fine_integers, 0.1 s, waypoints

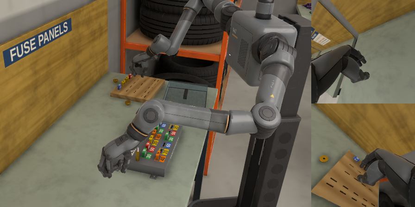R 479 -414 124, -1 -12 -99, 89 -45 5, 24, tips 17 27 123, 25 67 125, 6 67 125, -13 41 66. L 667 436 169, -1 1 -100, -98 -17 1, 30, tips 17 -24 124, 26 -70 125, 6 -70 124, -13 -40 67. Base. Camera 740 1327 872, -18 -87 -46, -98 18 5
47873,-41424,12393,25960,15900,-1056,2385,1666,2663,12331,2531,6675,12468,560,6722,12459,-1314,4051,6637,66744,43635,16855,-24046,20168,272,3024,1688,-2350,12356,2566,-7040,12472,560,-7009,12425,-1312,-4034,6662,0,0,0

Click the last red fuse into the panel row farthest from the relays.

48724,-48817,12072,25880,15901,-1138,2441,1621,2700,12381,2562,6729,12514,560,6799,12465,-1333,4031,6571,66749,43668,16797,-23938,20242,249,3065,1695,-2317,12362,2542,-7062,12475,560,-7027,12431,-1313,-4034,6673,-5,-2,4
